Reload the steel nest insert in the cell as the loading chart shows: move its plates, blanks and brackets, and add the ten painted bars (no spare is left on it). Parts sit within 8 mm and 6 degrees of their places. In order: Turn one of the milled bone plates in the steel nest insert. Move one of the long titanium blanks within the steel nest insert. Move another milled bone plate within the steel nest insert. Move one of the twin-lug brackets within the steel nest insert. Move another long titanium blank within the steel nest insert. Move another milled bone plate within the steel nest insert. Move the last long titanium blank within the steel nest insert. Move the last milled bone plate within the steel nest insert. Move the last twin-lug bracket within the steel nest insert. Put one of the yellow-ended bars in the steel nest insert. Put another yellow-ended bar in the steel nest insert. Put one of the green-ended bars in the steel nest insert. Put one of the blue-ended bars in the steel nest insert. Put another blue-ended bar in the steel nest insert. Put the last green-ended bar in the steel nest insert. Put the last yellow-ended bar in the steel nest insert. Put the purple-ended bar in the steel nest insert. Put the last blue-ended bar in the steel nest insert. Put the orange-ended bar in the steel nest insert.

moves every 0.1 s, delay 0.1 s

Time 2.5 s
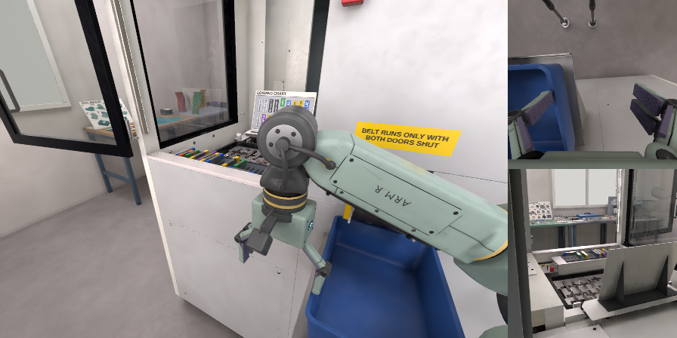C525 R510576313500600500415500553120e584555281 E532525

hold
R500497500
R500491500e500491500
R500483500e500482500
R500476500e500477500
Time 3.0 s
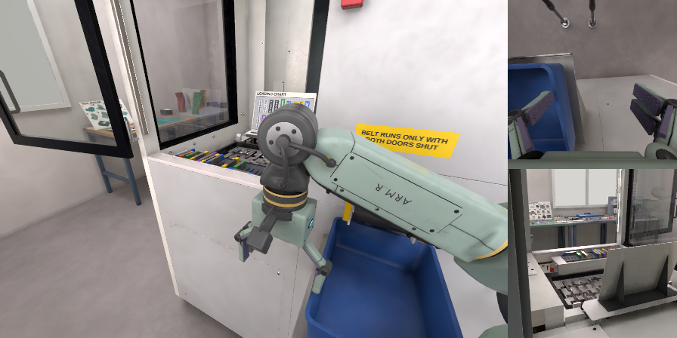C525 R510576313500600500415500553120e584555281 E532525

R500474500e499476500
R500477500e499478500
R500479500e500479500
R500480500e500480500
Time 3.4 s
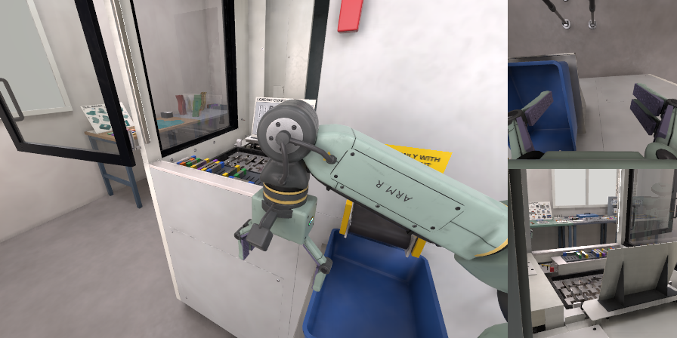C525 R510575313500600500415500553120e584554281 E532525

R500483500e501481500
R500490500e502487500
R500497500
hold
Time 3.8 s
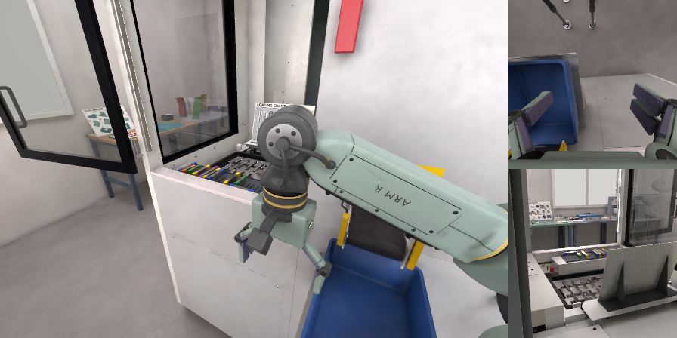C525 R510577313500600500415500553120e584555281 E532525

hold
hold
R500498500
R500491500e499488492
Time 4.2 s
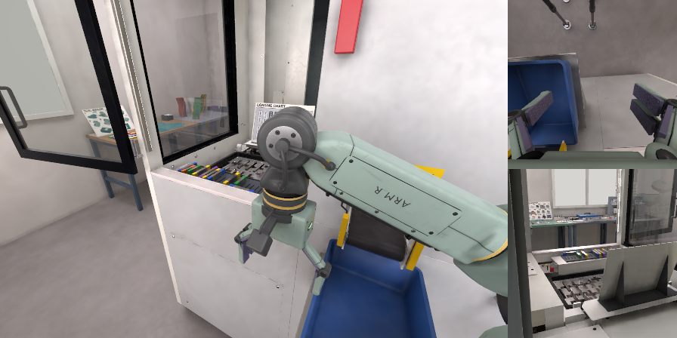C525 R510577313500600500415500553120e584555281 E532525

R501482499e498476483
R508474496e499469471
R518472493e502478470
R532482489e510492462
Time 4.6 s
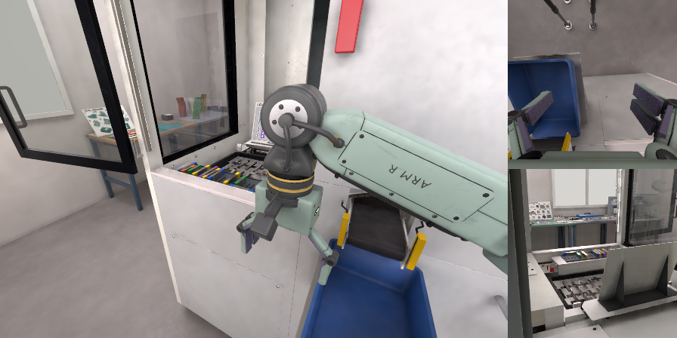C525 R515566311500600500415500553120e584545271 E532525

R542494485e514497447
R545500483e512499441
R542500484e507499445
R532500488e504501461
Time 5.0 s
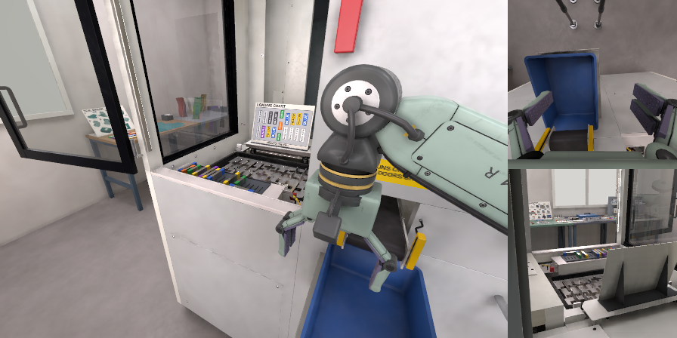C525 R531565305499600500415499553120e589544249 E532525

R523500492e501499473
R512500496e499498485
hold
hold
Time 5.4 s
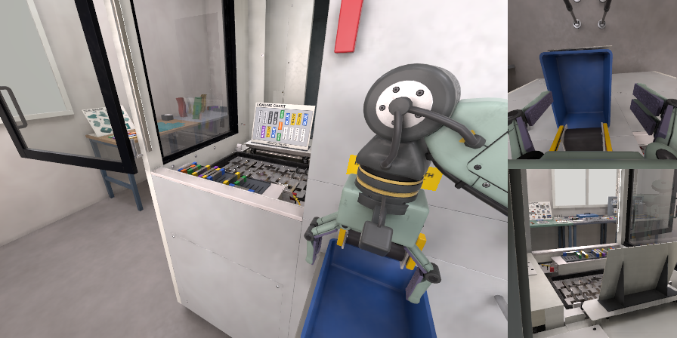C525 R538565303500600500415500553120e589544241 E532525

hold
hold
B501502500
B502504500
B504508500
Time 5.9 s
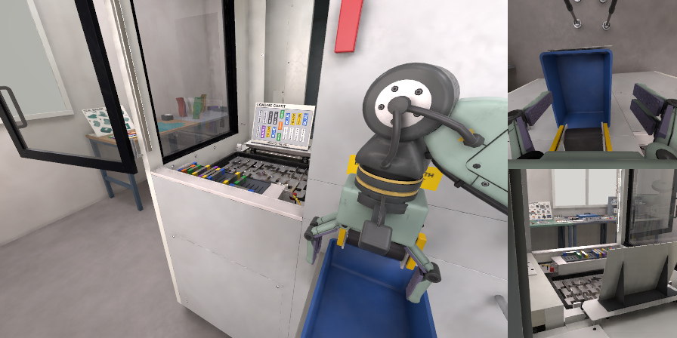C525 R537565303500600500415500553120e589544241 E532525

B506511500
B507515500
B508518501
B510521501
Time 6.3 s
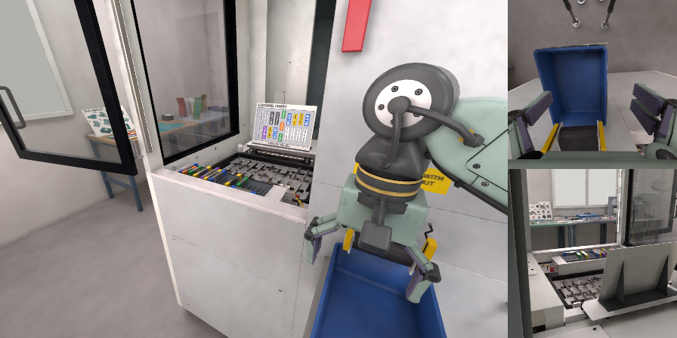C525 R537565303500600500415500553120e588544242 E532525

B512523501
B513526500
B514528500
B516531501
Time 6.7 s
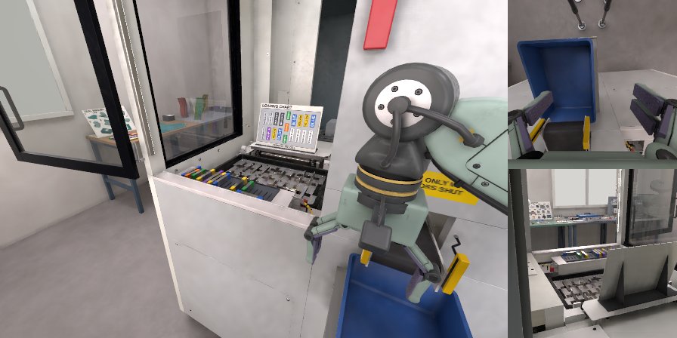C525 R537565303500600500415500553120e589544241 E532525

B517534501
B518536501
B518538501
B519540501
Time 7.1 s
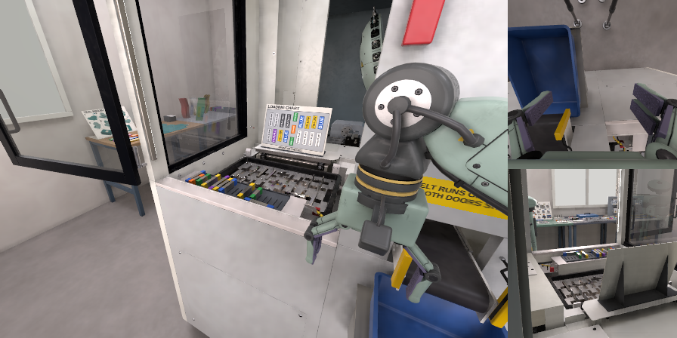C525 R537565303500600500415500553120e589544241 E532525

B520541501
B521542501
B522544501
B523545501
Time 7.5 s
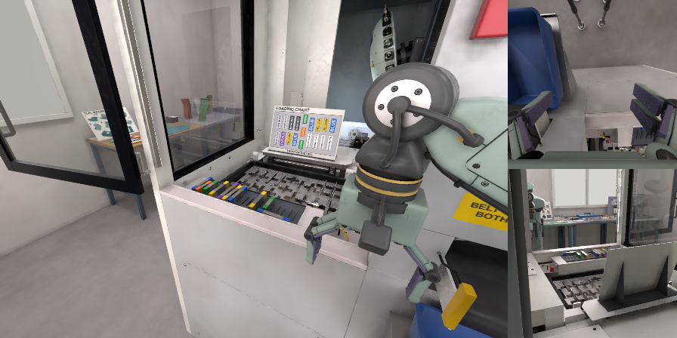C525 R537565303500600500415500553120e588544243 E532525

B523546501
B523547501
B522546501
B522545501
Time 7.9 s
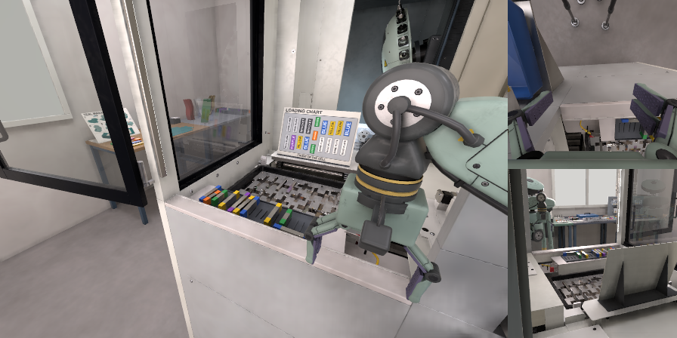C525 R537565303500600500415500553120e588544243 E532525

B523546501
B523545501
B523545501
B522544501
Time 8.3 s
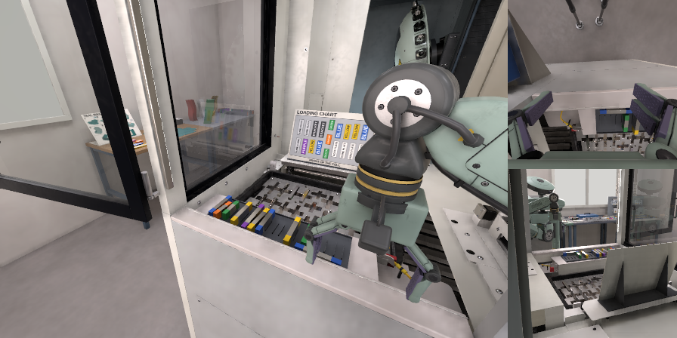C525 R537565303500600500415500553120e588544243 E532525

B521544501
B520542501
B520540500
B519539500
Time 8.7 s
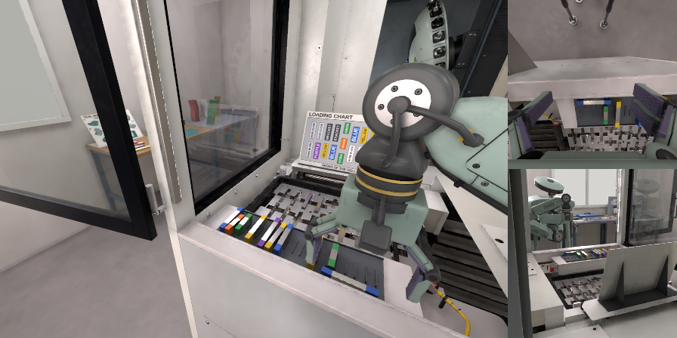C525 R537565303500600500415500553120e588544243 E532525

B518536501
B517534501
B516532501
B515530501
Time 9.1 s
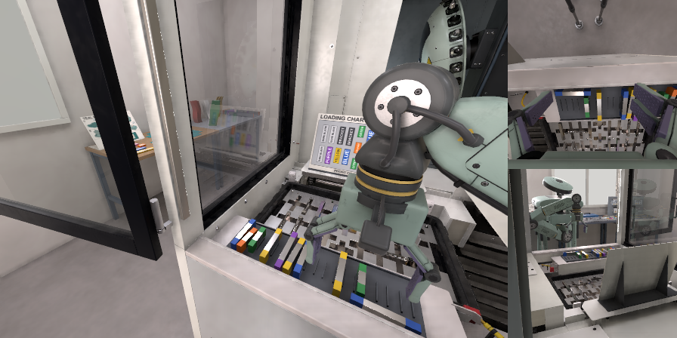C525 R537565303500600500415500553120e588544243 E532525

B513526501
B512523500
B510520500
B509518500
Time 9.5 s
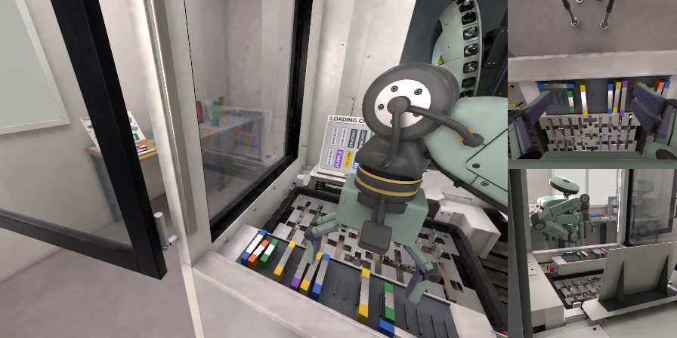C525 R537565303500600500415500553120e589544242 E532525

B507515501
B506512500
B504509500
B502505500
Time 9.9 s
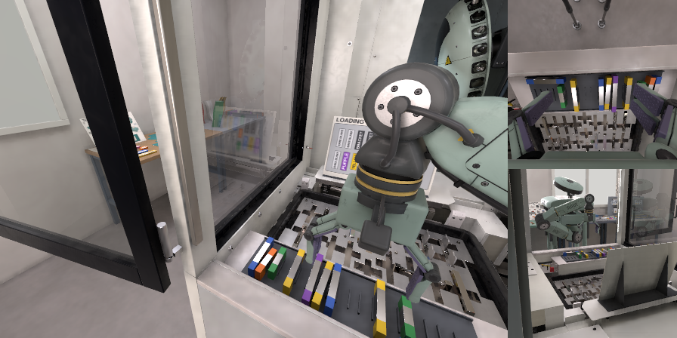C525 R537565303500600500415500553120e589544241 E532525

B502502501
B510505504
B524511508
B537517512
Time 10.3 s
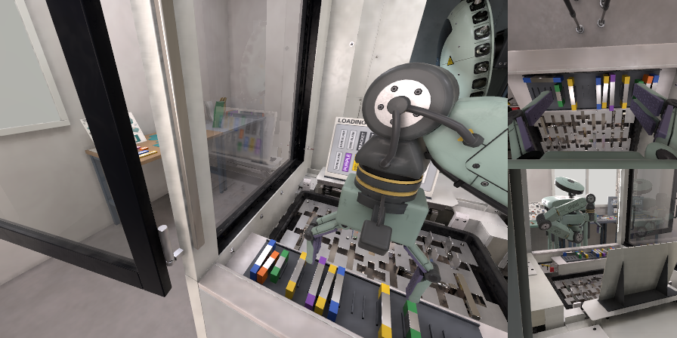C524 R537565303500600500415500553120e589544244 E532525

B544520515
B542520514
B533516511
B517508506
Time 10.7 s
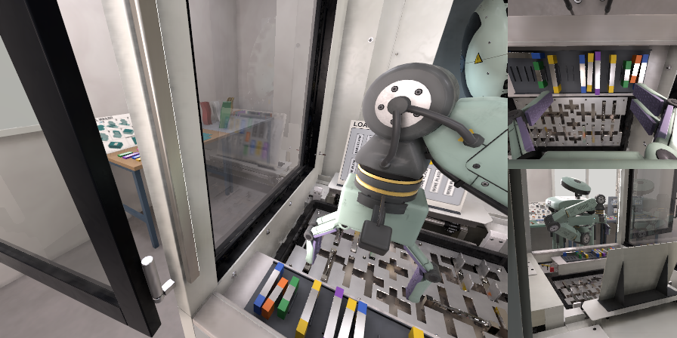C525 R537565303500600500415500553120e589544243 E532525

hold
hold
hold
hold
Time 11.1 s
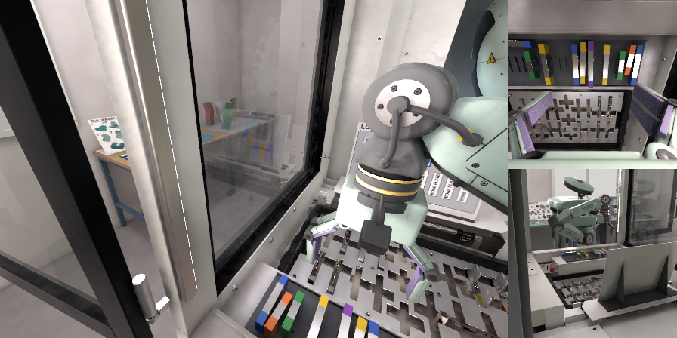C524 R537565303500600500415500553120e589544241 E532525

hold
hold
E496502
E477510
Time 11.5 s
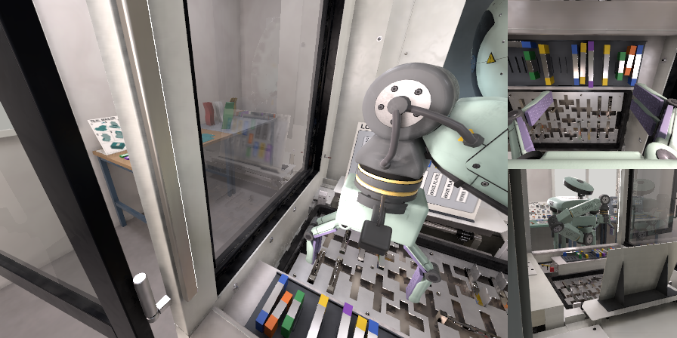C525 R537565303500600500415500553120e589544241 E532525

E446522
E412536
E388545
E381548
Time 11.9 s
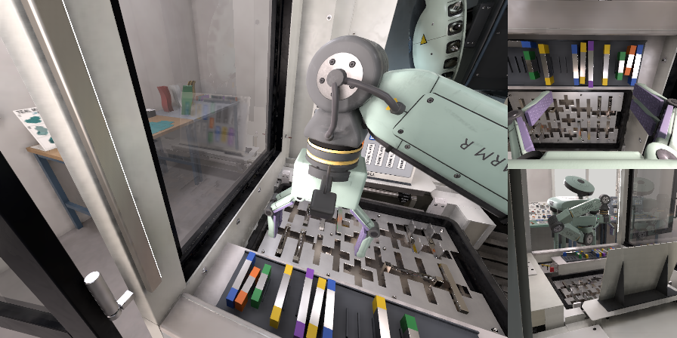C532 R513562312500600500403500526120e581541268 E515532

E393544
E423532
hold
hold
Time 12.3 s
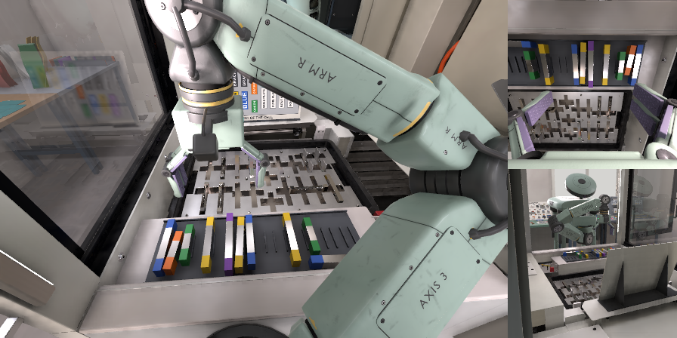C541 R481559313500600500401500488120e560538297 E493541

hold
hold
hold
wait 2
R505504507500505500460
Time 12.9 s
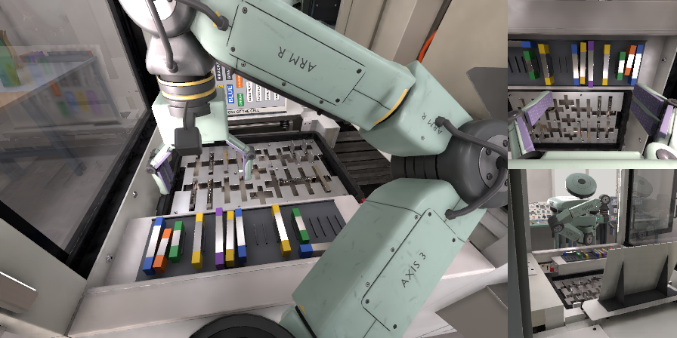C541 R479559313500600500401500486120e559538299 E492541

R511510515500511500460
R517516524500518500460
R522521532500524500460
R525524536500528500460e515508485
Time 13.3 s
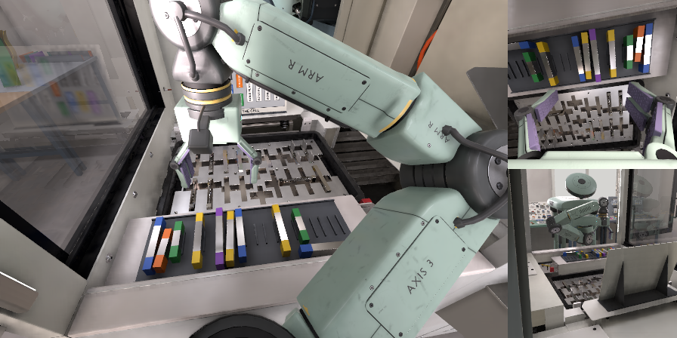C541 R486565322500600499401500511099e564541295 E492541

R527526538501529500460e513506485
R528527539501530500460
R528528539501530500460
R528529539501530500460
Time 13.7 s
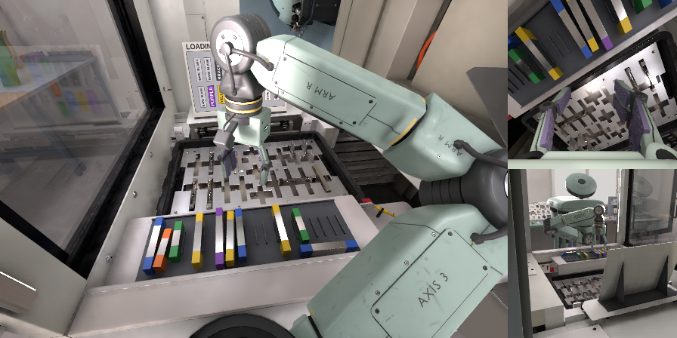C541 R497577338500600499415500552062e568544291 E492541

R527528539501529500462
R528529539501529499500
R527529538501529499500
R526531537501529500500
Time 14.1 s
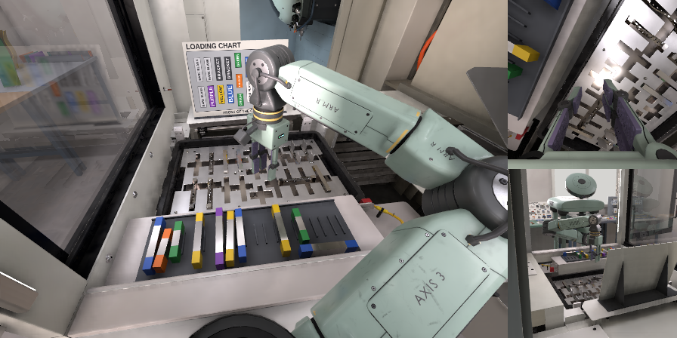C541 R509589355500600499444501583026e569548291 E492541

R525531536501527500500
R523532533501525500500
R520531530501522499500
R514528522501516499500
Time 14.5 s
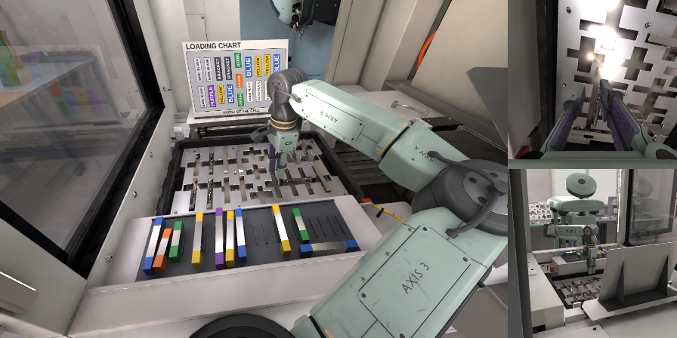C541 R519602369500600499478501597025e569552295 E492541

R507521513501509500500
R503511505501504500500
hold
hold
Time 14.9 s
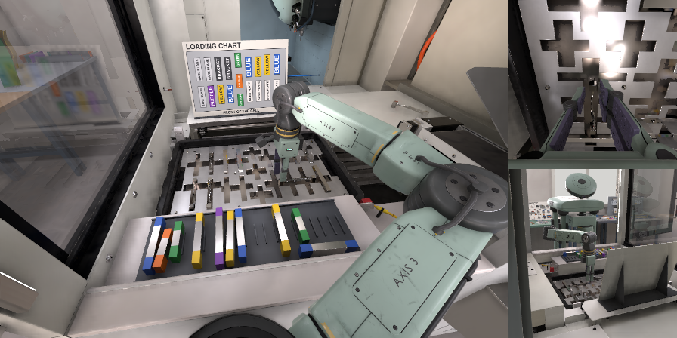C541 R521608372500600499486501599025e569555296 E492541

hold
R500506500
R500513501
R500515501
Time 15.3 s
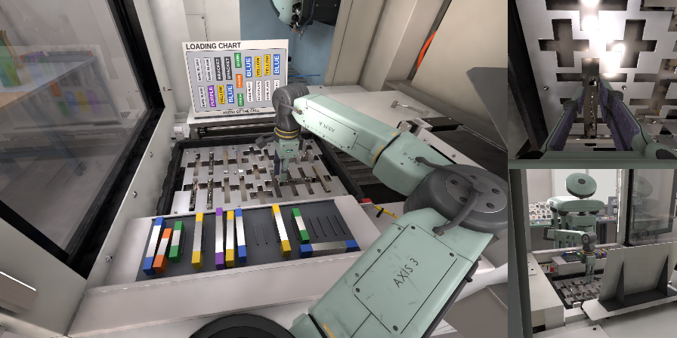C541 R521611372500600500486500599025e569556296 E492541

R500511500
hold
hold
hold
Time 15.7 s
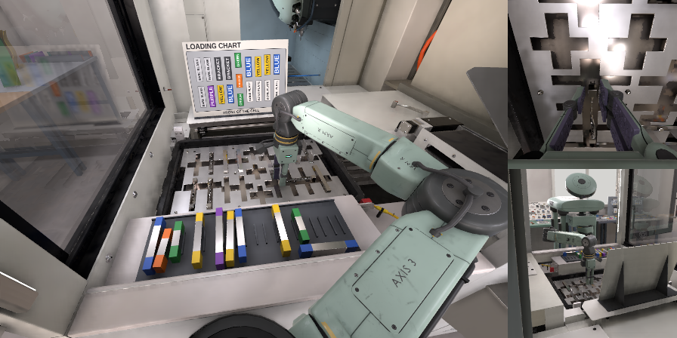C541 R521614372500600500486500599025e570558296 E492541

R500500500501499500476
hold
hold
hold
hold
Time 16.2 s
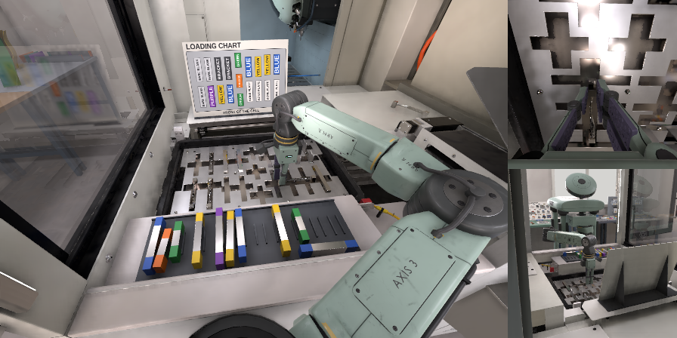C541 R521613372500600501485499599014e570558296 E492541

hold
R500495500
R500485500500501500500
R501479502500508500500
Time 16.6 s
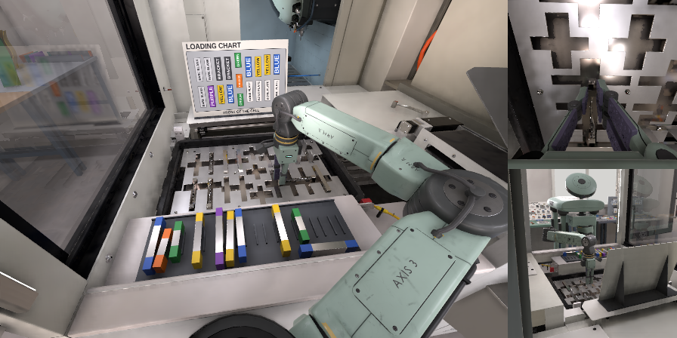C541 R521612372500600501485499599013e570556296 E492541

R503479506500519500500
R504483510499528500500
R505488511500533500500
R505492511500535500500
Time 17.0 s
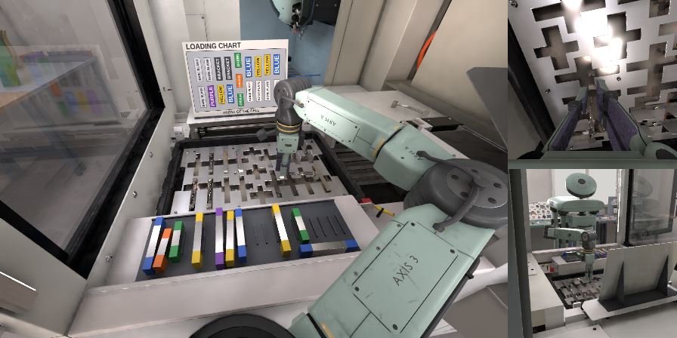C541 R522604375500600500516500599013e567551297 E492541

R505496511500534500500
R505498512500535500500
R505499511501534500500
R505500511501534500500
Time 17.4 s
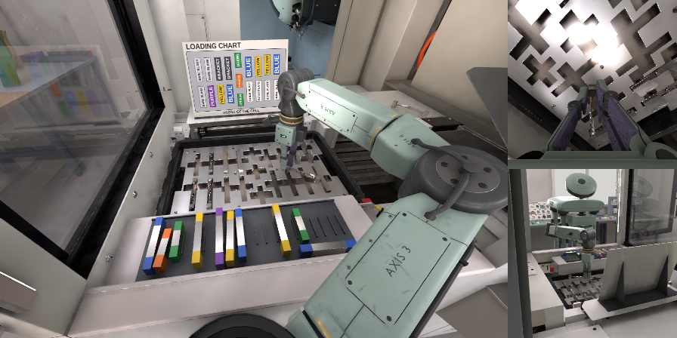C541 R524602380500600500562500578013e564548299 E492541

R505502511500535500500
R505505511500534500500
R504507510500531500500
R504510509500527499500
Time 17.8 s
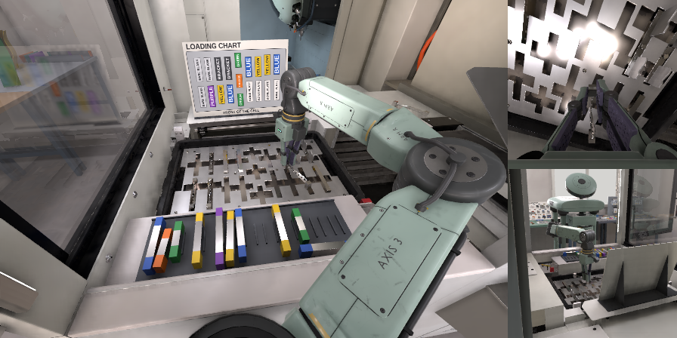C541 R527604385499600500594500533013e562547301 E492541

R503512507500519499500
R502511504500511500500
hold
hold
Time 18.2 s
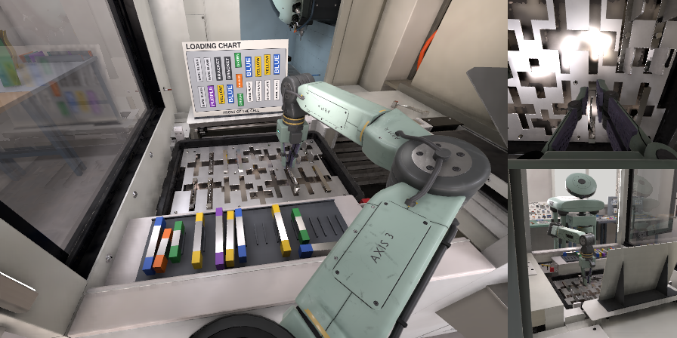C541 R528608387500600500599500514013e561548303 E492541

hold
hold
R499501500
R499502499
R500504499
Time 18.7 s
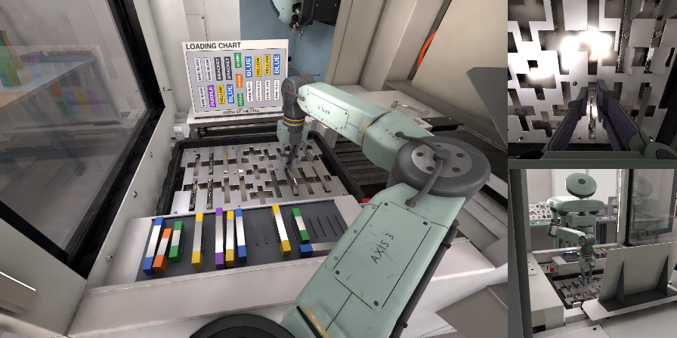C541 R528608387500600500599500514013e561548303 E492541

R500505500
R500505500
R500505500
R500506500
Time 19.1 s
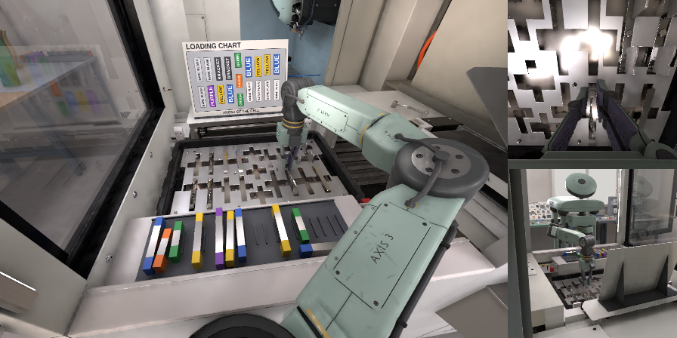C541 R527610387500600500599500514013e562549303 E492541

R500506500
R500506500
R500505500
R500503500
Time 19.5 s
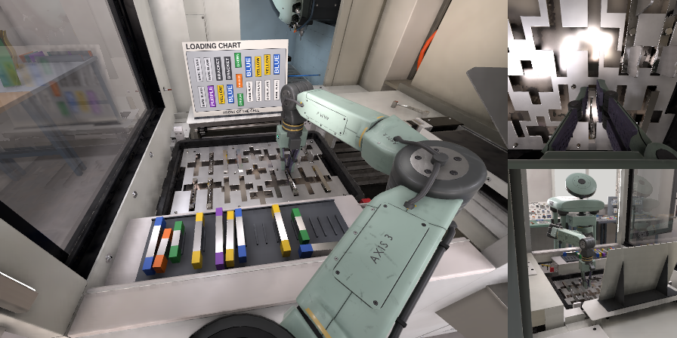C541 R528613387500600500599500514013e562551303 E492541

R500501500
hold
hold
R500501500500500500515
R500501500500500500511
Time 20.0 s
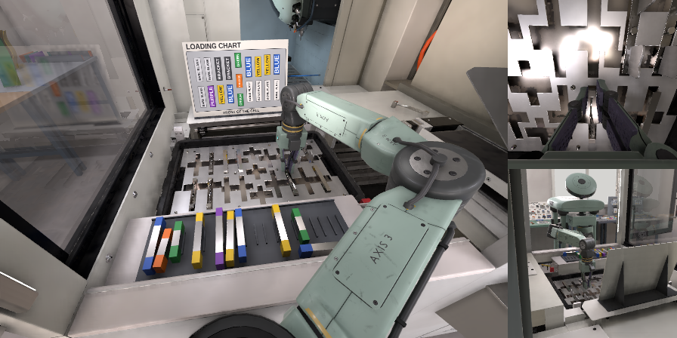C541 R528614387500600500599500514015e562551303 E492541

hold
hold
R500498500
R500491500
